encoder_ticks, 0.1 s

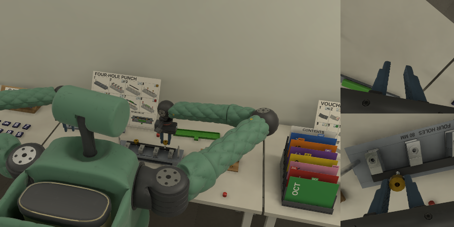R joints 91 38 -106 110 -94 75 -107, 706 -90 98, 0 0 -100, 1 100 0, 27. L joints 102 74 -110 125 87 -81 71, 602 394 172, 0 -1 -100, -34 94 -1, 26. Torso joints 668. Base. Camera -670 -395 1296, 79 16 -59, 21 -98 2
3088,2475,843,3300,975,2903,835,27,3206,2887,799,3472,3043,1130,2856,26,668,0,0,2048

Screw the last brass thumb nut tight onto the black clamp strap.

3085,2474,842,3302,973,2902,835,0,3207,2887,799,3472,3043,1130,2856,26,668,0,0,2048
